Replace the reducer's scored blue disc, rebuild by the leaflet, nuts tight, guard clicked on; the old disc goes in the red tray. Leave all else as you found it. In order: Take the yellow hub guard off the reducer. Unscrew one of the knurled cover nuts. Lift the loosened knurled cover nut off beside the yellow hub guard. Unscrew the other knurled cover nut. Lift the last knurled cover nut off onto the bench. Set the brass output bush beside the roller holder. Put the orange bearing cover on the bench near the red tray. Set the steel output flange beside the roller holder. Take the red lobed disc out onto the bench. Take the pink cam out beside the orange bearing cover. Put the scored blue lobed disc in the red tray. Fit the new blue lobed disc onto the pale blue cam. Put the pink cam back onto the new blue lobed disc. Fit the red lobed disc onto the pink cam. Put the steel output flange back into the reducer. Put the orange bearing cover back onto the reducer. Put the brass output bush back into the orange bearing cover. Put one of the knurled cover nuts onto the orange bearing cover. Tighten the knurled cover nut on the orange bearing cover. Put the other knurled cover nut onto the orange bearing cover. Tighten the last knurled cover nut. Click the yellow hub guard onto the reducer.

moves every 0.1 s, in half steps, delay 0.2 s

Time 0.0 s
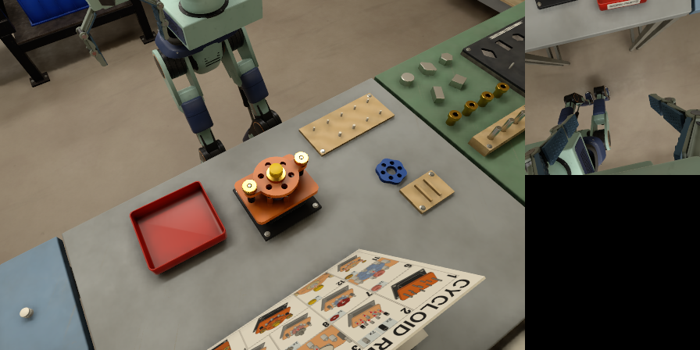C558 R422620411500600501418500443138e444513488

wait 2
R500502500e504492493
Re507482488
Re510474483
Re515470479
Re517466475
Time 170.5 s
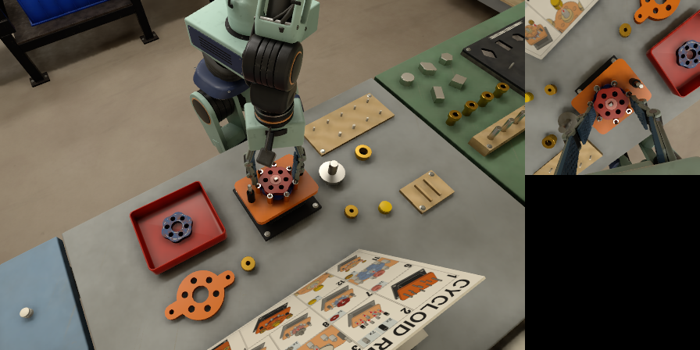C558 R500647343500600500400500490075e519508396

R500444500e490478541
R502446501501498498500e490480538
R507456504501492498500
R525466510502486501500
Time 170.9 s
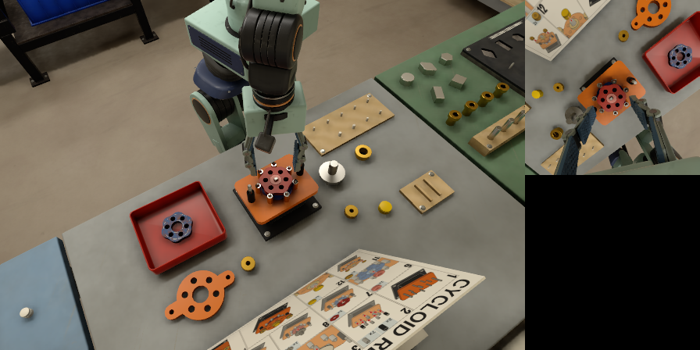C558 R500636343500600499400500490075e517504403

R548472516502480501460
R574486524500476500500
R589504533500476500500
R597514536500476500500
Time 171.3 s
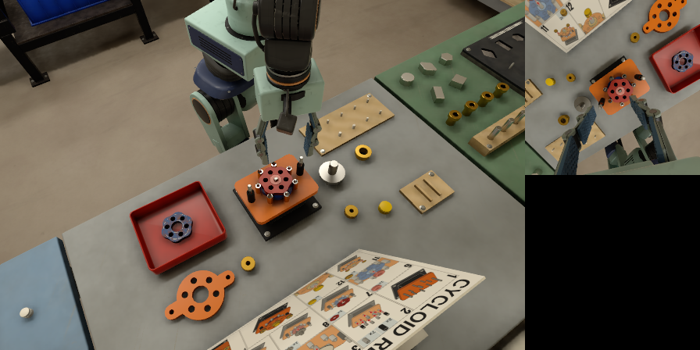C558 R508629346500600500402500478072e514501411

R592522533500474500500
R573542526500474500500
R550560517501474498500
R527558509501480498500
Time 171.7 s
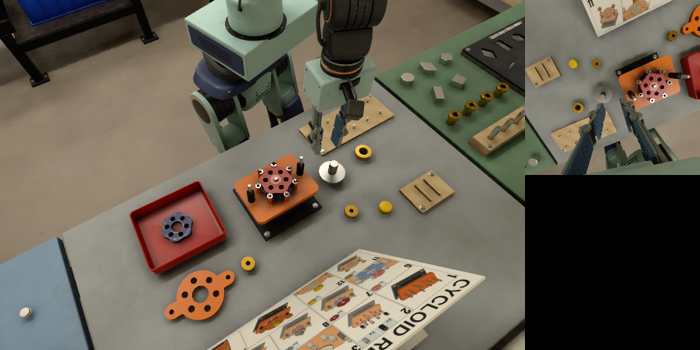C558 R528633353499600500409499459035e517501416

R508544502501488498500
R500528500
R500518500
R500510500
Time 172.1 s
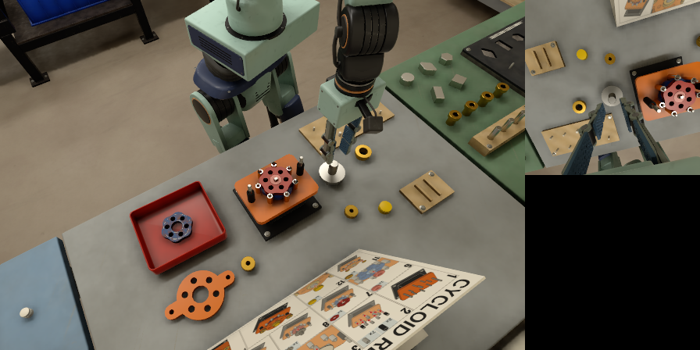C558 R533645355499600501415500448034e525505410

hold
hold
hold
hold
R500512500
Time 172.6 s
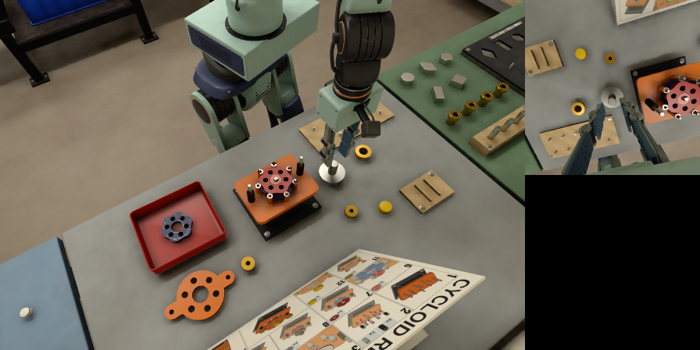C558 R533646355500600500414500448034e526506408

R500526500
R500536500
R500538500
R500530500
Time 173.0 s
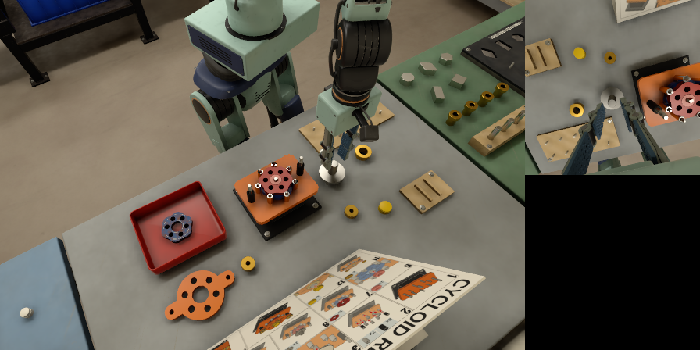C558 R533650355500600501414500448034e527507406

R500520500498500499466e512510491
R500510500e508506498
R500504500e503502499
hold
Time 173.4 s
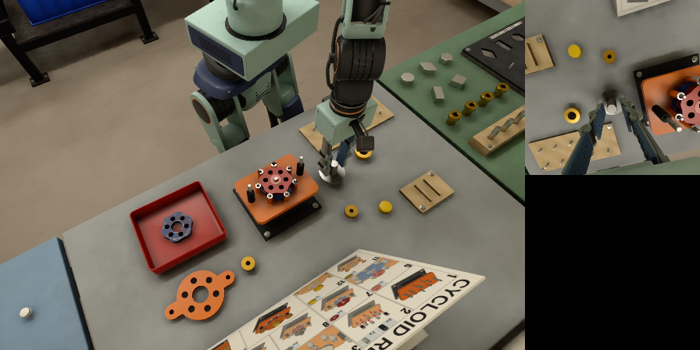C558 R533656355500600500414500448033e530511402

hold
hold
hold
R499488502
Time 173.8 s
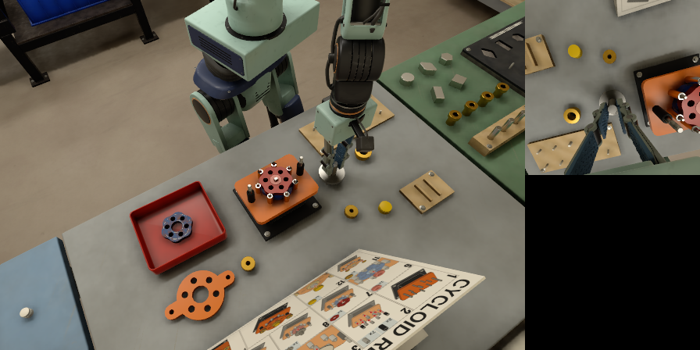C558 R533656355500600500414500448019e531511402

R499472502
R500444500
R498420499
R490404497
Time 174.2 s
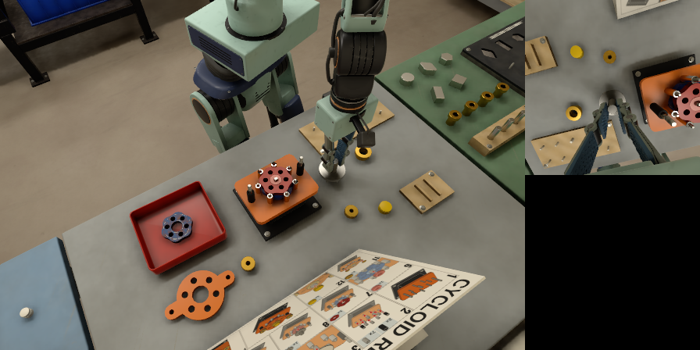C558 R533652355500600500414500448019e529509404

R481400493
R467404485
R450414478
R431434472
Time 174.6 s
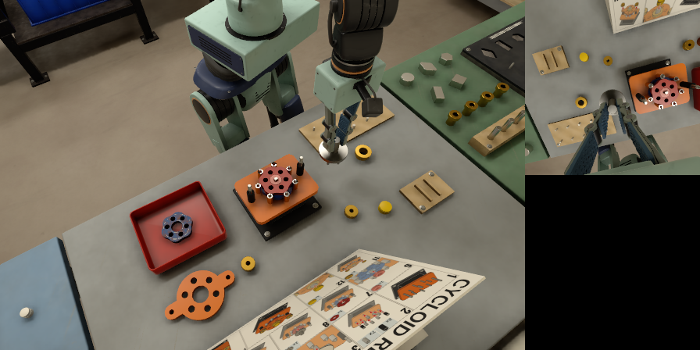C558 R530631354500600500415500448019e519501416

R417452464
R412478461
R414500462
R430530469
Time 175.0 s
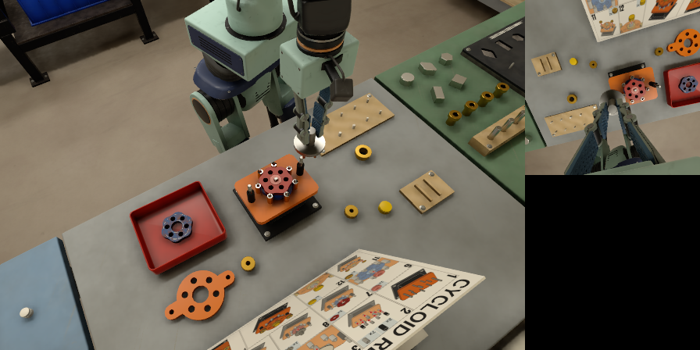C558 R514618347501600500415501448019e507497420

R454552480
R477554491
R493542496
R498526499
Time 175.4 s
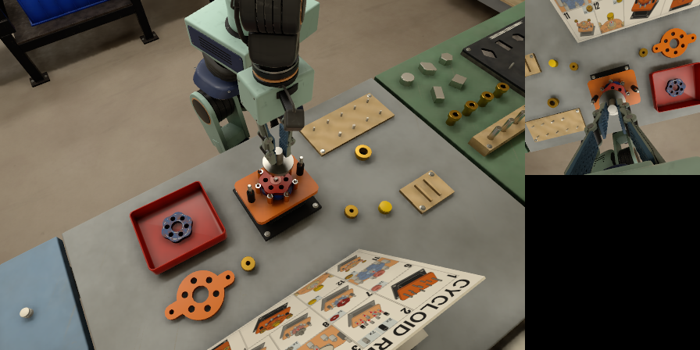C558 R501626342501600501414501448019e510500410

R500518500
hold
hold
hold
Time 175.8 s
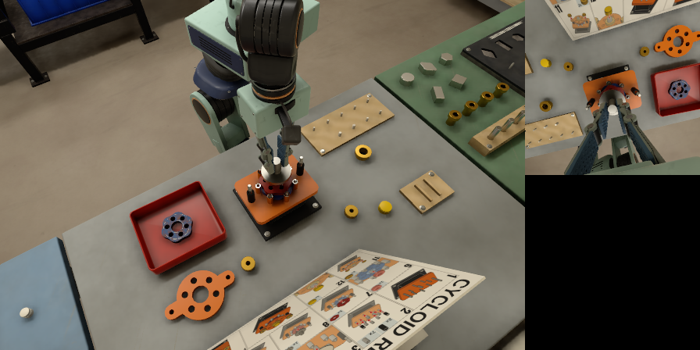C558 R500632341500600500414500448019e513502405

hold
R500500500
hold
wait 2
R500506500
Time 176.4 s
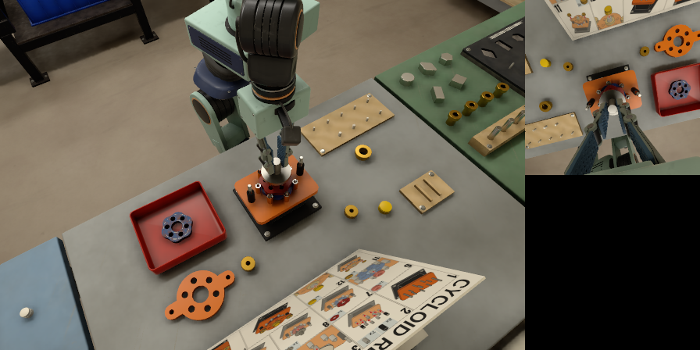C558 R500632341500600500414500448019e513502405

R500512500
R500514500
R500510500
hold
R500500500
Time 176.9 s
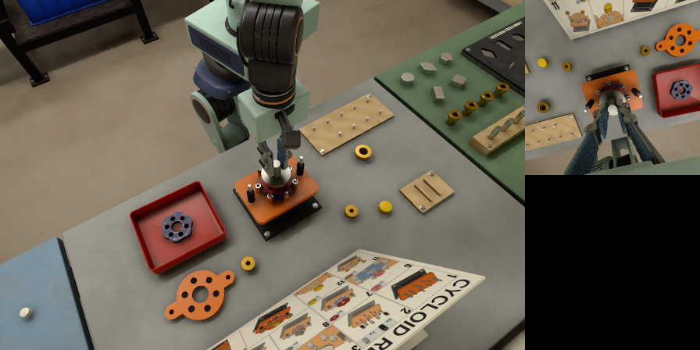C558 R500635341500600500415500448019e514503403

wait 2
R498504499
R498508499
R500510500
R502508501
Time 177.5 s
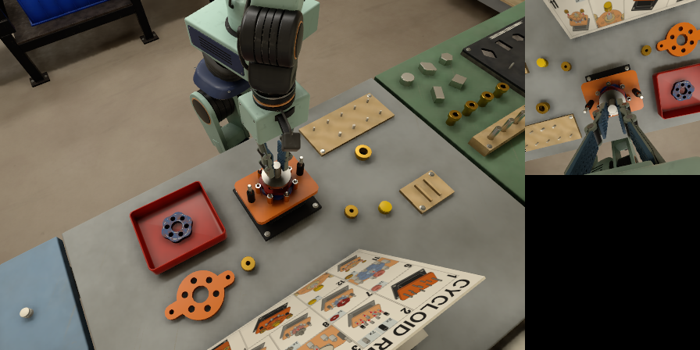C558 R500636341500600500414500448019e514504403

R502504501
R500500500
hold
hold
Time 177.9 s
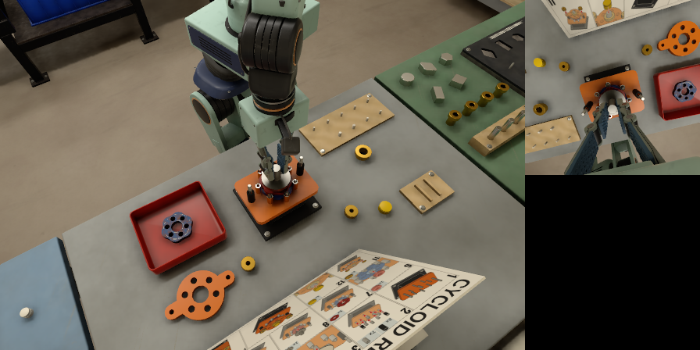C558 R500638341500600500414500448019e515505401

R500502500
R500506500
hold
R499500502
hold
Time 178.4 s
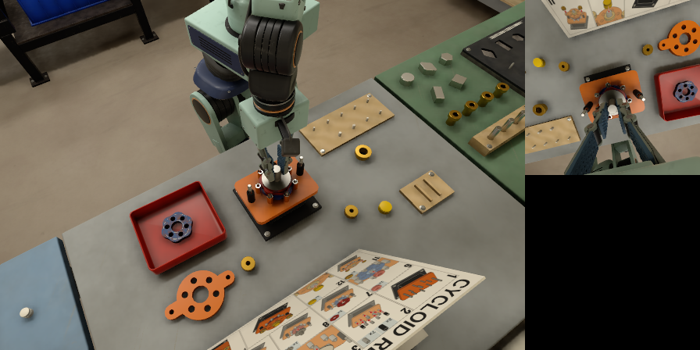C558 R500639341500600500414500448019e515505400

hold
R500502500499500502515
hold
hold
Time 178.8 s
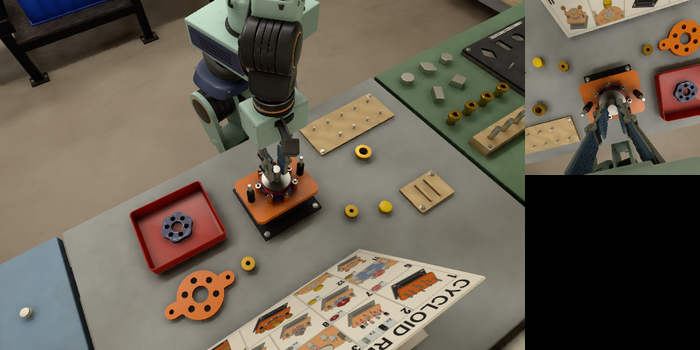C558 R500639341501600500414500448019e515505401

hold
hold
hold
R500494500
R500480500e502494513
